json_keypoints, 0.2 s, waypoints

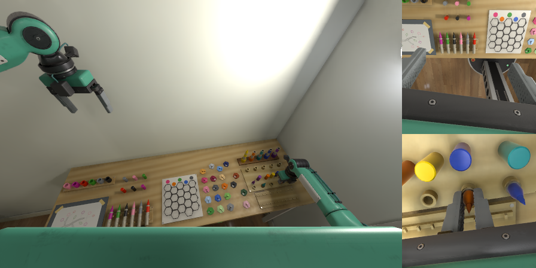R 483 -507 30, 0 0 -100, 17 -99 0, 14. L 502 365 599, 0 0 -100, 0 -100 0, 110. Base. Head 0 49. Camera 132 0 902, 65 0 -76, 0 -100 0
{"right": {"points": [482.8, -507.1, 150.2, 480.5, -490.7, 30.1, 486.2, -523.9, 30.2]}, "left": {"points": [502.1, 365.6, 719.3, 501.9, 300.5, 599.4, 501.7, 430.5, 599.3]}, "base": [0.0, 0.0, 0.000], "head": [-0.002, 0.861]}

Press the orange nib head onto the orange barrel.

{"right": {"points": [483.4, -507.1, 163.0, 481.6, -493.1, 42.9, 486.5, -521.5, 43.0]}, "left": {"points": [502.3, 365.5, 719.2, 502.0, 300.3, 599.4, 501.8, 430.3, 599.1]}, "base": [0.0, -0.1, 0.000]}
